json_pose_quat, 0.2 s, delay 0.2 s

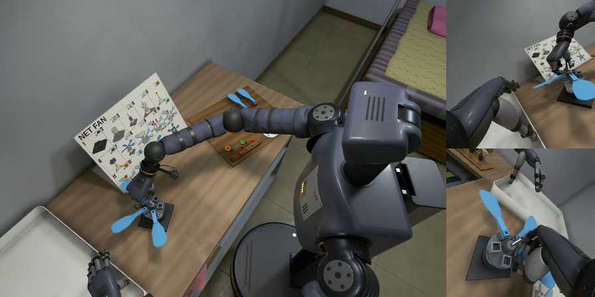R 649 -36 105, 2 2 -100, 46 89 3, 3, tips 19 33 107, 19 57 108, 7 45 62, -11 43 56, -22 42 51. L 668 213 152, 17 -54 -82, -67 55 -50, 96, tips 15 12 123, 21 -106 124, 4 -106 125, -12 -107 122, -28 -104 102. Base. Camera 358 361 1088, 2 -57 -82, -99 -11 5
{"right": {"position": [0.649, -0.036, 0.105], "rotation": [0.007, 0.239, 0.971, 0.013], "gripper": 0.003, "thumb": [0.019, 0.033, 0.107], "index": [0.019, 0.057, 0.108], "middle": [0.007, 0.045, 0.062], "ring": [-0.011, 0.043, 0.056], "little": [-0.022, 0.042, 0.051]}, "left": {"position": [0.668, 0.213, 0.152], "rotation": [0.030, 0.368, -0.881, 0.296], "gripper": 0.096, "thumb": [0.015, 0.012, 0.123], "index": [0.021, -0.106, 0.124], "middle": [0.004, -0.106, 0.125], "ring": [-0.012, -0.107, 0.122], "little": [-0.028, -0.104, 0.102]}, "base": [0.000, 0.000, 0.000]}

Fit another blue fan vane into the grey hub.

{"right": {"position": [0.651, -0.026, 0.102], "rotation": [0.005, 0.080, 0.997, 0.013], "gripper": 0.001, "thumb": [0.021, 0.055, 0.094], "index": [0.023, 0.035, 0.092], "little": [-0.021, 0.041, 0.051]}, "left": {"position": [0.668, 0.213, 0.151]}}
